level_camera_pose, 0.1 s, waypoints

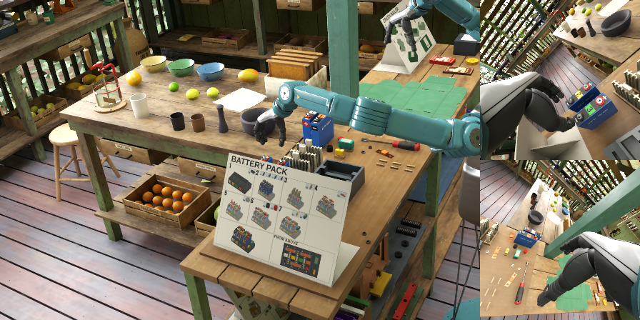R 455 725 1859, 0 100 0, -56 0 83, 96, tips 15 -12 123, 21 106 124, 4 106 125. L -8 913 1624, 0 100 -1, 83 -1 -55, 48, tips 15 -15 124, 21 -78 125, 4 -78 125. Base. Camera 2036, -6 51 86, 99 12 0
R614681715500600500444500583096t500500500i500500500m500500500 L498728656500600499583499445048t500500500i500500500m500500500 B500500500

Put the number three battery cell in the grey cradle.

L498748663500600500583500444049i500499500
